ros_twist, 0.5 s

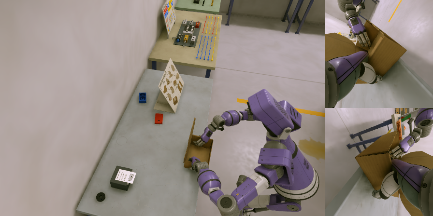R 524 -58 806, 64 4 -77, -14 99 -7, 42, tips 15 21 125, 20 80 125, 4 76 125, -12 72 122. L 492 176 800, 40 11 -91, -17 98 4, 7, tips 12 -44 124, 21 -67 124, 4 -65 124, -12 -64 121. Base. Camera 327 1020 2202, 30 -64 -71, -90 -44 2

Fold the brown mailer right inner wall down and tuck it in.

right_twist: {linear: {x: 0.006, y: -0.003, z: 0.004}, angular: {x: -0.26, y: 0.42, z: -0.04}}
right_gripper: {position: 0.034}
right_thumb: {thumb_x: 0.000, thumb_y: 0.013, thumb_z: 0.000}
right_index: {index_x: 0.001, index_y: 0.004, index_z: 0.000}
right_middle: {middle_x: -0.001, middle_y: 0.002, middle_z: 0.001}
right_ring: {ring_x: 0.000, ring_y: 0.002, ring_z: 0.000}
left_twist: {linear: {x: 0.000, y: 0.000, z: 0.000}, angular: {x: 0.00, y: 0.00, z: 0.00}}
left_gripper: {position: 0.000}
left_thumb: {thumb_x: 0.000, thumb_y: 0.000, thumb_z: 0.000}
left_index: {index_x: 0.000, index_y: 0.000, index_z: 0.000}
left_middle: {middle_x: 0.000, middle_y: 0.000, middle_z: 0.000}
left_ring: {ring_x: 0.000, ring_y: 0.000, ring_z: 0.000}
cmd_vel: {linear: {x: 0.000, y: 0.000}, angular: {z: 0.000}}
